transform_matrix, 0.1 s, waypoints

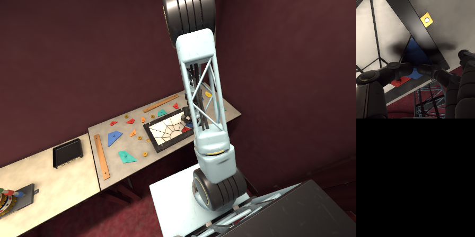R 510 -154 899, -1 -3 -100, -54 -84 3, 7, tips 0 -17 157, 30 97 176, 0 13 160, -30 94 176. Base. Head -24 52. Camera 9 173 1705, 57 -25 -79, -40 -92 0
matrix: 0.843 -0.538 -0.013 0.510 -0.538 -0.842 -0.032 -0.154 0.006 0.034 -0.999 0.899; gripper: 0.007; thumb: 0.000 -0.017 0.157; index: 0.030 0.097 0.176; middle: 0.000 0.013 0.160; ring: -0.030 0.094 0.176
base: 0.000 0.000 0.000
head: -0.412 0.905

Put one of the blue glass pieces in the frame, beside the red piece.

matrix: 0.844 -0.537 -0.013 0.510 -0.537 -0.843 -0.031 -0.154 0.006 0.033 -0.999 0.892; gripper: 0.000; thumb: 0.000 -0.004 0.150; middle: 0.000 -0.008 0.146; ring: -0.030 0.094 0.177
head: -0.417 0.905
